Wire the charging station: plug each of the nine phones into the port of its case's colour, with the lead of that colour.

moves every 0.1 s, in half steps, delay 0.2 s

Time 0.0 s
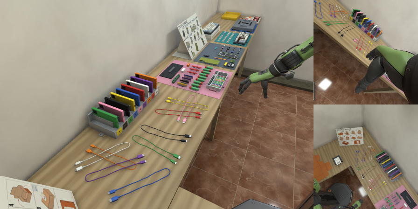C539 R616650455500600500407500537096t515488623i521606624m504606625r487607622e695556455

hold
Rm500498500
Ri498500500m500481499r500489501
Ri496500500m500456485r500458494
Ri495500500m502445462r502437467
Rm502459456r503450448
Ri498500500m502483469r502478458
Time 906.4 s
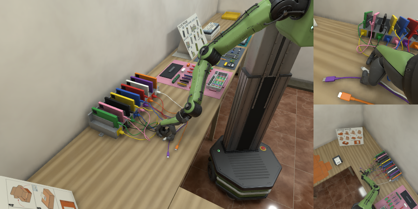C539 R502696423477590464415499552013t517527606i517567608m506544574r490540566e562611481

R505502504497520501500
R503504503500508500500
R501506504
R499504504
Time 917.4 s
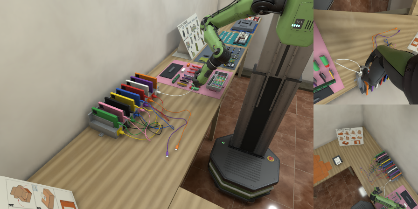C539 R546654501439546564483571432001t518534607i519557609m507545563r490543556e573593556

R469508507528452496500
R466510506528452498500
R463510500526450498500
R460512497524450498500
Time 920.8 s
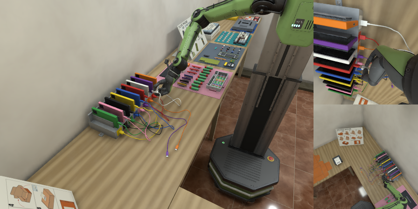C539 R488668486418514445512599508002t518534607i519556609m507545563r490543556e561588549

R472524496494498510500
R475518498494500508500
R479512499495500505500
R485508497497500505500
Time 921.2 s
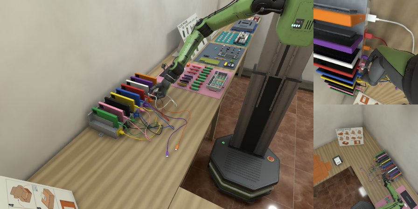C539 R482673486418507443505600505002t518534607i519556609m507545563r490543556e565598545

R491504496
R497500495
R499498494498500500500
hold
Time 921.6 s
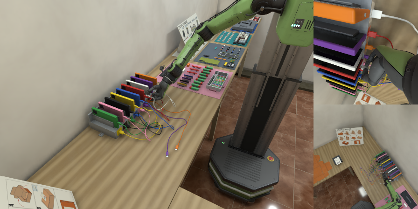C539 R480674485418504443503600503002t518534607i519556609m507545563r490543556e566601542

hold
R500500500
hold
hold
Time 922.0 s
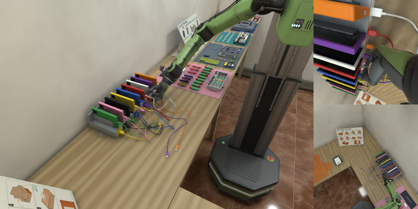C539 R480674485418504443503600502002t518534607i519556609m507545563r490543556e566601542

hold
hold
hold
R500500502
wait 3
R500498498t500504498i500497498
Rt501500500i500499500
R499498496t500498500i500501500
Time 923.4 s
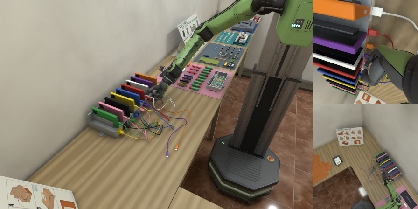C539 R480673484418503443502600502006t518531607i518559609m507545563r490543556e566602542

R497500495498500500500
hold
Rt500501500m500500502r500499502
Rm500500504r500499504
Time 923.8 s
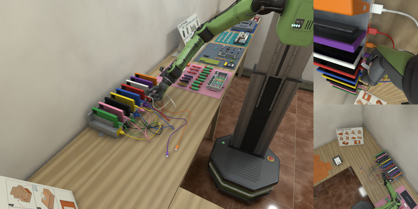C539 R479674483418502443502600501005t518532607i518561609m507544565r490543557e566603541

Rm500500504r500499504
Ri500500499m500500505r500499505
hold
hold
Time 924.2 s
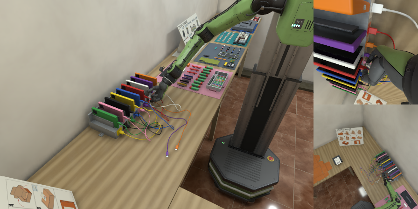C539 R479674483418502443502600501005t518533607i518561608m507544569r490541562e566603541

hold
hold
Rm500500501r500500501
Rm500500502r500500502
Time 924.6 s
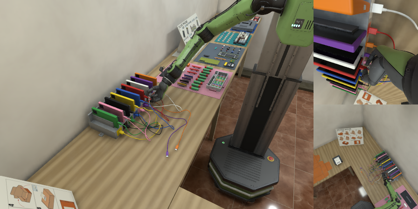C539 R479674483418502443502600501005t518533607i518561608m507544571r490541564e566603541

hold
Rm500500502
hold
hold
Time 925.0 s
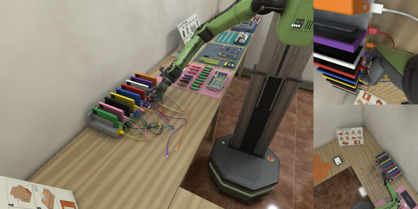C539 R479674483418502443502600501005t518533607i518561608m507544573r490541566e566603541

hold
hold
hold
hold
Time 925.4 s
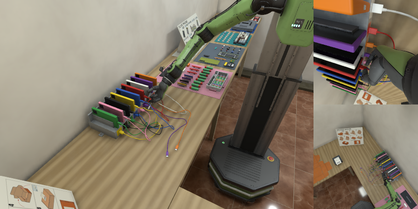C539 R479674483418502443502600501005t518533607i518561608m507544574r490541566e566603541

R502500501t499505499i500495500
R503500503
Rt500504500i500495500
Rt500498499i500499499
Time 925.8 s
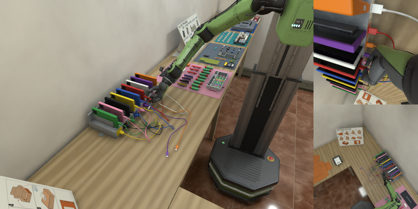C539 R479674484418503443502600501001t517535607i518558608m507544574r490541566e566602541

R500500502t501503497i501495497m500500499r500500499
R500500502502500500500t501508495i502491495m500500497r500500497
R503500503t501511494i502489494
R505500505m500500497r500500497
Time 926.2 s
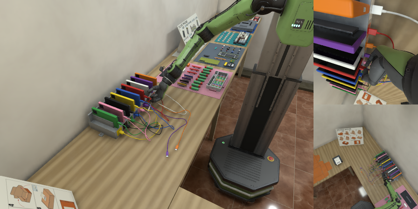C539 R479674484418503443502600502001t517534606i519557608m507544572r490541564e566602541

R510500510501500498500t501512494m500500497r500500497
R515500513503500495500m500500497
R518500514505500495500i501493497m500500497r500500497
R520498514505498495500m500500497
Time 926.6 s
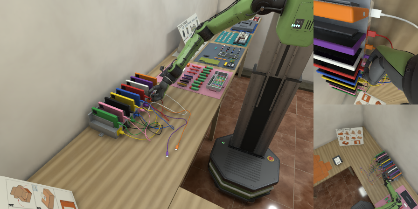C539 R481674486418505443504600503000t518540604i520551605m507544569r490541561e566600543

R517498510505498497500t500501503i500500503m499500506r500499506
Rt500502502
Rt500503501r500500506
Rt501504498i501496498m500500501r500501501
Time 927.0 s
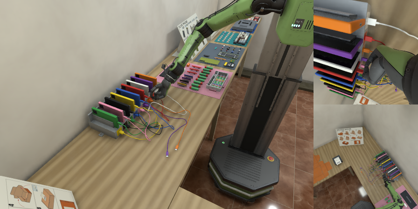C539 R484674488418509443507600507000t517540607i519552608m506543572r490540564e566597546

R503494503502498500500t501504497i501495497
R510480516512494497500t501499498i500500498
R523466528521490495500t500493500i498508500
R547458526528492487500t500490500i498512500m500500501r500500501
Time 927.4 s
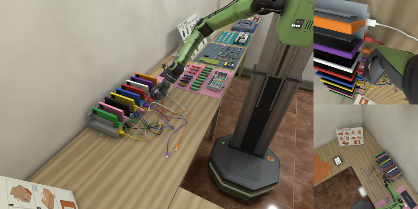C539 R485672489420512442507599510000t517540606i520551608m506544573r490541565e564594548

R565462516526500480500
R570470502513520478500
R563478498499538480500
R551480500490550484500
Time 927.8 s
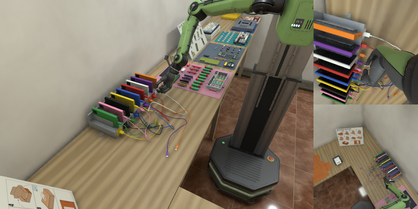C539 R496666493421530446519595525007t517531606i518563608m506544574r490541566e551569547

R540482503483554490500
R530484505478554495500
R522484507475554500500
R516484509473552500500
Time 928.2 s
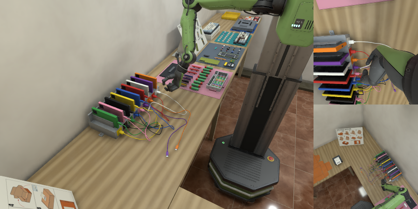C539 R505663494409533474533594505008t517530606i518563608m506544574r490541566e544560538

R512486507471552500500
R510488508470550503500
R510490506468550503500
R510490508468550503500
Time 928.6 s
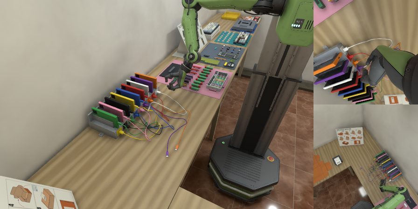C539 R507660497405530502528593475008t517530606i518563608m506544574r490541566e544561539

R510490506468548503500
R509494504468548503500
R508496500466548504500
R510498500466546504500
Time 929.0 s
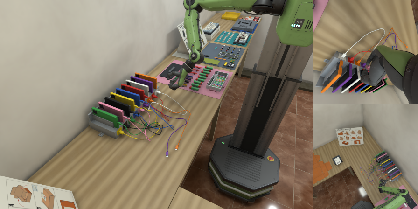C539 R510658500411532531510582444008t517530606i518563608m506544574r490541566e547565543

R512498499466546504500
R512500497466546502500
R511502493464546502500
R510502491466546504500
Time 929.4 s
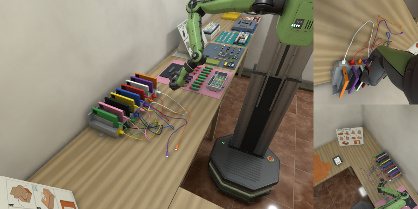C539 R512658500422539548489568427008t517530606i518563608m506544574r490541566e552572547

R511504493466546504500
R511504493466546504500
R510504491464544504500
R509504488464546504500
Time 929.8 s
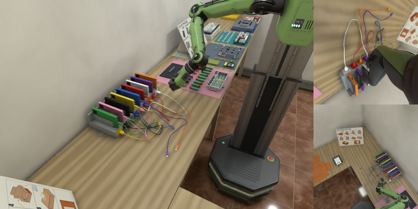C539 R515660500439552560462548421008t517530606i518563608m506544574r490541566e557580549

R509506488466546504500
R509508488466546504500
R508508490466546504500
R506508488466546506500
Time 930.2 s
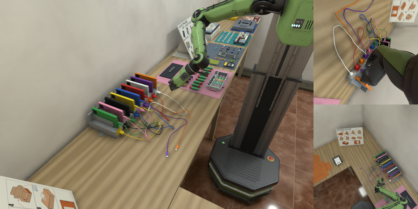C539 R519662497461568562433525430008t517530606i518563608m506544574r490541566e561587549

R506508488468546505500
R505508487468546505500
R504508489468548505500
R502508489469548507500
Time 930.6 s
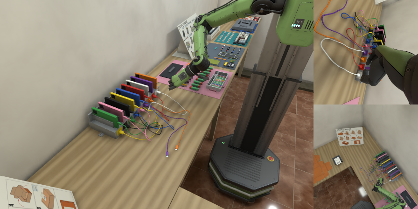C539 R520664494478581555412508453008t517530606i518563608m506544574r490541566e565594548

R502510489469548507500
R500510490469548509500
R498510492471550509500
R496510493472550511500
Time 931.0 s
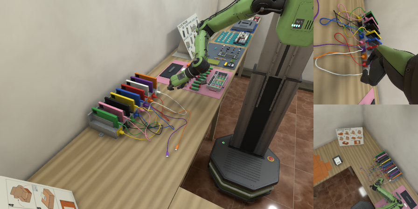C539 R521667491490591541401496486008t517530606i518563608m506544574r490541566e568600545

R494510493472550511500
R494510493474548510500
R494510493474550512500
R492512494474550512500
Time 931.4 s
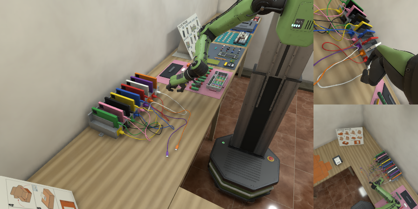C539 R520670489495597525403489523008t517530606i518563608m506544574r490541566e570606541

R492512494476552512500
R490512492478552513500
R490512492478552513500
R488514494479552515500
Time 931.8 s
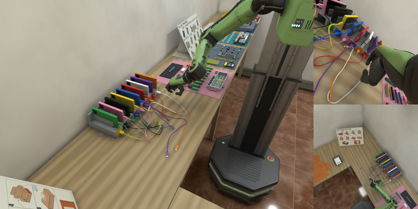C539 R519672488493599512417488555008t517530606i518563608m506544574r490541566e572612535

R488514494481552515500
R488516494483552514500
R488516494483552514500
R488518494485554516500
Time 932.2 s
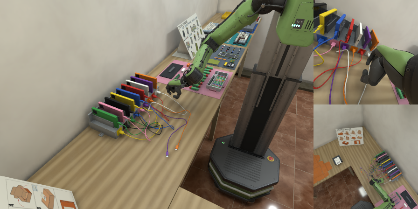C539 R516676486484599501448491585008t517530606i518563608m506544574r490541566e573616528

R488518494487554515500
R492518492489554515500
R494516491489554515500
R498514490491550514500
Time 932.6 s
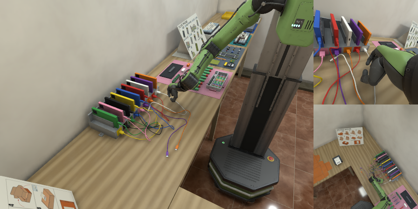C539 R513679484475597499481495598008t517530606i518563608m506544574r490541566e573620518

R500512492495542513500
R503510493496532509500
R501506496497524507500
R501504498
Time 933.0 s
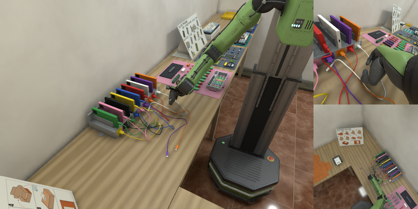C539 R513682483466594504512500599008t517530606i518563608m506544574r490541566e572622509

hold
R500500500500500500500
hold
hold
hold
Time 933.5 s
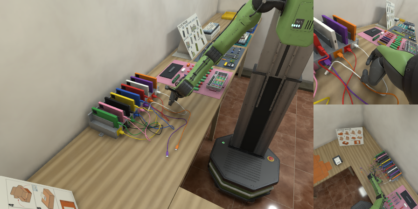C539 R513682482465593506517501598008t517530606i518563608m506544574r490541566e572622508

R489502496500502500500
R474504496500504498500
R463506492500504498500
R461506493499506496500
R464510494
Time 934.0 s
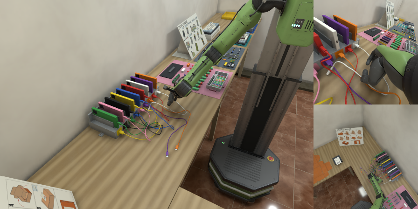C539 R509683482466594506519501598008t517530606i518563608m506544574r490541566e570621504

R468512495497504497500
R477516497497502497500
R485516499499502494500
R494516501499500496500
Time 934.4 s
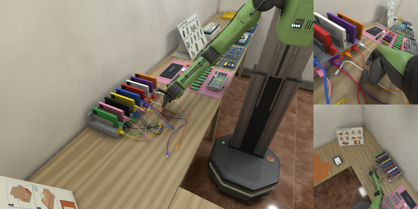C539 R502686481469595506522502597008t517530606i518563608m506544574r490541566e565618496

R496514501
R500510500500500498500
hold
R500500498500500500500
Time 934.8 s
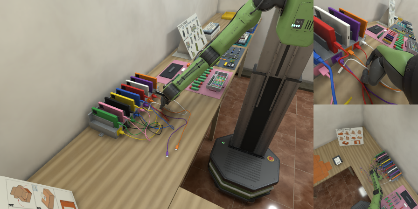C539 R501688481471596505523502597008t517530606i518563608m506544574r490541566e564617494

hold
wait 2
Rt500505500i500495500
hold
R500502502i500495500
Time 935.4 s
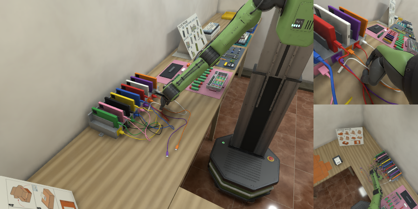C539 R501689481471596505523502597008t517531606i518563608m506544574r490541566e564617493

Ri501495500
R500502500t500501500i501495500
Rt500501500i501495500
Rt500502501i500495500
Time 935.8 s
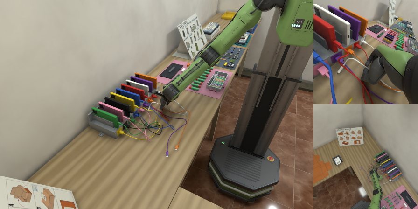C539 R501689481471596505523502597000t517536606i519557608m506543574r490541566e564617493

R502500500t500503500i500495499
Rt500503500i500495499
Rt500505499i501495498
Rt500500499i500499499
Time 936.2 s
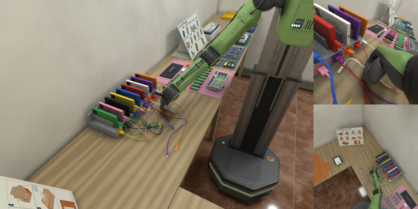C539 R501689481471596505523502597000t517537607i519552609m506543574r490541566e564617493

Rt501505497i501495496m500500499r500500499
R500498500t501509495i502491494m500500497r500500497
R500494500t502512493i503488492
R502486500501500504500m500500497r500500497
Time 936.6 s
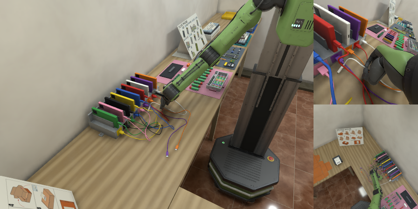C539 R501689481471596505523502597000t517537606i519552608m506543573r490541565e565617493

R509478502501500506500m500500497r500500497
R520474506504500507500m500500497
R527472508504500509500m500500497r500500497
R529476510504500509500m500500497r500500497
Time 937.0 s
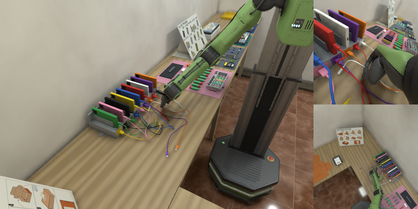C539 R502685481468595506523501597000t518538606i519551608m506544569r490541561e566619498

R525482509502500508500m500500497
R515490505m500500497r500501497
Rm500500497
Rm500501498
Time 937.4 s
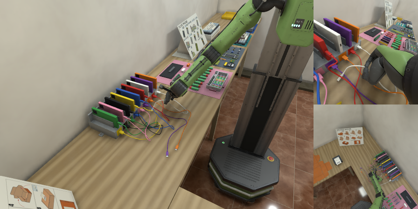C539 R507681483463593508522501597000t518538606i519551608m506544565r490541558e569620504

Rr499501499
Rm500501499
Rr500501499
hold
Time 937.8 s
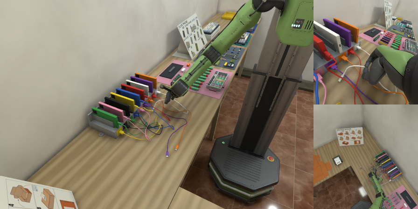C539 R507681483463593508522501597000t518538606i519551608m506545563r489542556e569620504

R502498501500498500500
R510492506500494502500
R520486514501488504500
R540482522501484506500
R558482530501482506500
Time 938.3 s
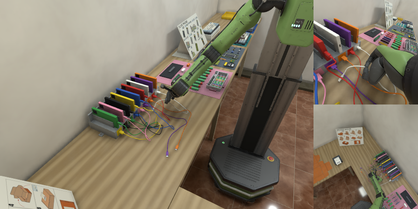C539 R508680484462592507520501598000t518538606i519551608m507545563r490543555e570621509

R576490534501486504500
R580498535500492502500
R571504531500496500500
R557504526
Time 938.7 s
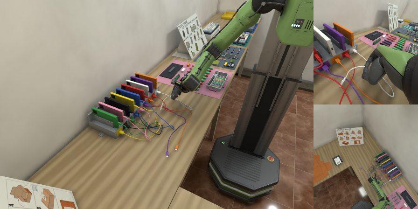C539 R523677490458591503508501600000t518538606i519550607m507545563r490543555e578621524

R532504515
hold
R501500498
hold
